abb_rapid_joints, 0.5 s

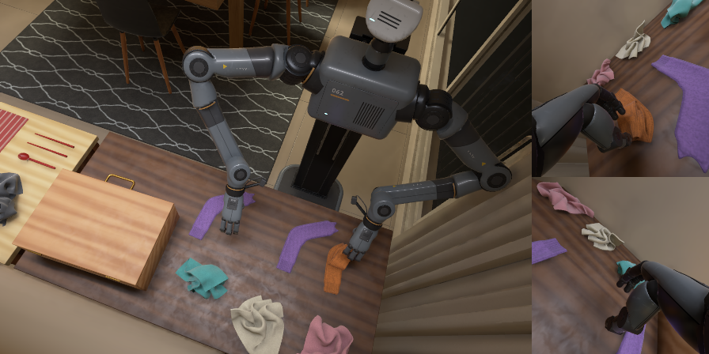R joints 74 82 -124 119 -5 -32 112, 491 -253 916, 3 0 -100, 99 15 3, 60, tips 17 8 123, 27 85 125, 6 85 124, -16 85 121. L joints 15 69 -67 128 -1 -56 82, 416 174 887, -1 0 -100, -99 10 1, 36, tips 17 -21 124, 26 -73 125, 6 -73 125, -15 -74 121. Torso joints 772. Base. Camera 861 -95 2074, -45 -9 -89, -34 94 8
T_ROB_R: MoveAbsJ [73.6,82.1,-123.8,118.8,-4.9,-31.7,111.7], vmax, fine, tool0;
T_ROB_R: g_MoveTo 60.1;
T_ROB_R: Set_thumb [17.0,8.2,123.1];
T_ROB_R: Set_index [27.0,84.9,124.9];
T_ROB_R: Set_middle [5.6,84.9,124.4];
T_ROB_R: Set_ring [-16.0,85.2,121.4];
T_ROB_L: MoveAbsJ [14.5,68.5,-67.3,128.3,-1.4,-56.4,81.6], vmax, fine, tool0;
T_ROB_L: g_MoveTo 36.1;
T_ROB_L: Set_thumb [16.5,-20.5,123.8];
T_ROB_L: Set_index [25.9,-73.2,124.5];
T_ROB_L: Set_middle [5.6,-73.2,124.5];
T_ROB_L: Set_ring [-15.0,-73.6,120.9];
Set_torso [771.8];
Set_base [0.0,0.0,0.0];

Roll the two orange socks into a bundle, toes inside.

T_ROB_R: MoveAbsJ [73.5,82.1,-123.7,118.8,-5.0,-31.7,111.8], vmax, fine, tool0;
T_ROB_R: g_MoveTo 60.5;
T_ROB_R: Set_thumb [16.9,8.2,123.1];
T_ROB_R: Set_index [26.9,84.9,124.6];
T_ROB_R: Set_middle [5.6,84.3,124.5];
T_ROB_R: Set_ring [-16.2,85.4,121.4];
T_ROB_L: MoveAbsJ [25.0,60.6,-65.6,119.2,11.4,-61.0,78.7], vmax, fine, tool0;
T_ROB_L: g_MoveTo 36.0;
T_ROB_L: Set_thumb [16.7,-20.9,123.7];
T_ROB_L: Set_index [26.3,-73.2,124.5];
T_ROB_L: Set_middle [5.6,-72.6,124.5];
T_ROB_L: Set_ring [-15.3,-73.6,120.8];
